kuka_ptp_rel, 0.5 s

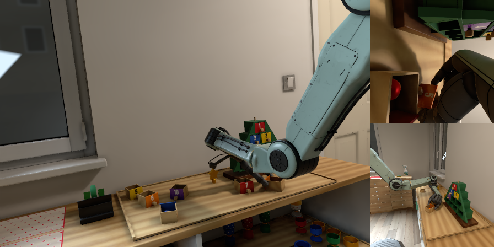R joints 53 27 71 -56 -108 34, 232 -496 43, -62 31 -72, -45 -89 0, 37, tips 20 17 149, 20 95 150, 8 52 89, -13 48 79. Torso joints 618. Base. Camera 372 508 391, 16 -98 -10, -98 -15 -10

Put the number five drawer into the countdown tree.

GRIP(16.6)
SET_thumb({thumb_x 0.0, thumb_y 8.0, thumb_z -0.9})
SET_index({index_x 0.0, index_y -9.2, index_z -0.9})
